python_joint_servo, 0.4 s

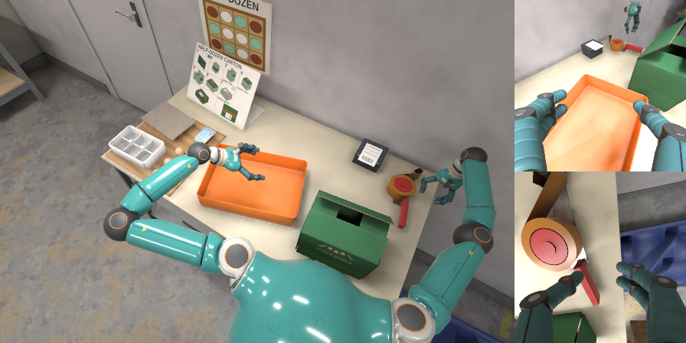R joints 105 55 -68 38 96 -99 114, 644 -354 111, -10 11 -99, -31 -95 -8, 46, tips 0 -32 145, 12 31 147, -12 31 147. L joints 124 128 -94 126 -41 45 -139, 435 305 265, 50 -65 -57, -82 -56 -10, 95, tips 0 57 145, 12 -55 146, -12 -56 146. Torso joints 405. Base. Camera -138 78 1117, 52 21 -83, 36 -93 -1
right.servo_j([1.836, 0.966, -1.192, 0.655, 1.672, -1.729, 1.992])
right.gripper.move(0.046)
right.move_thumb(0.000, -0.032, 0.145)
right.move_index(0.012, 0.031, 0.147)
right.move_middle(-0.012, 0.031, 0.147)
left.servo_j([2.164, 2.235, -1.638, 2.194, -0.715, 0.794, -2.434])
left.gripper.move(0.095)
left.move_thumb(0.000, 0.057, 0.145)
left.move_index(0.012, -0.055, 0.146)
left.move_middle(-0.012, -0.056, 0.146)
torso.move(0.405)
base.move(0.000, 0.000, 0.000)

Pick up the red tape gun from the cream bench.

right.servo_j([1.910, 0.762, -1.204, 0.358, 1.619, -1.714, 1.945])
left.servo_j([2.165, 2.235, -1.637, 2.196, -0.715, 0.793, -2.432])
left.move_thumb(0.000, 0.056, 0.145)
left.move_index(0.012, -0.056, 0.146)
left.move_middle(-0.012, -0.055, 0.146)
